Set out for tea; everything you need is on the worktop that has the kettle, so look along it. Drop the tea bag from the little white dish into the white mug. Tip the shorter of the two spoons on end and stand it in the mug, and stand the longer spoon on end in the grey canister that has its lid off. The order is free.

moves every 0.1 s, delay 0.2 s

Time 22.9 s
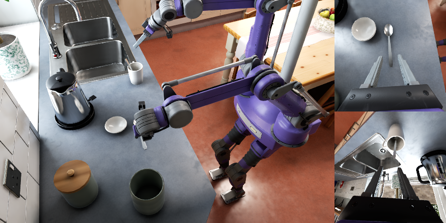C547 R464654506439577520469500405042e606602505 L476696399484587546595500532044e584630404

hold
L499509502500500500492
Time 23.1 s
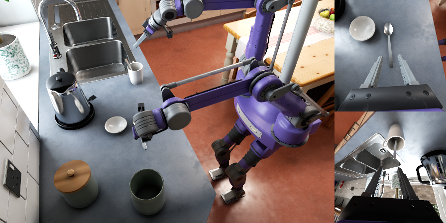C547 R464654506439576520469500405042e606602505 L476697399485587546595500531044e583631404

L499519504
L498523504
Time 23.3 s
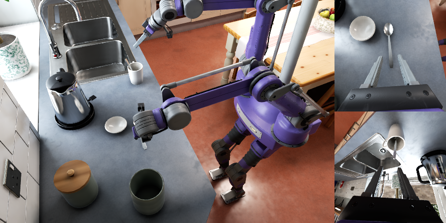C547 R464654506439576520469500405042e606602505 L476699399485587546595500531044e583631404

L498522504
L499516503
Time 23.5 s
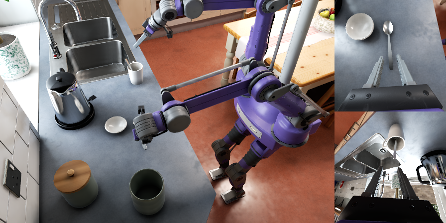C547 R464654506439576520469500405042e606602505 L475703400485587546595500531036e582632404

L500509501
L500504500
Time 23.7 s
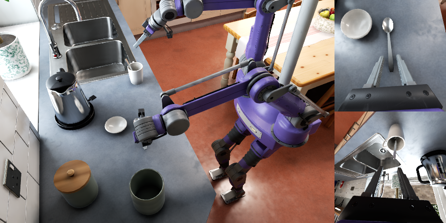C547 R464654506439576520469500405042e606602505 L475708401485587546595500531036e581633404

hold
L500501500500500500464
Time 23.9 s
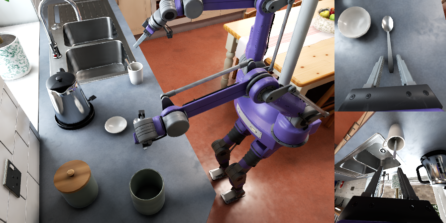C547 R464654506439576520469500405042e606602505 L475709401485587546595500531036e581633404

hold
hold
hold
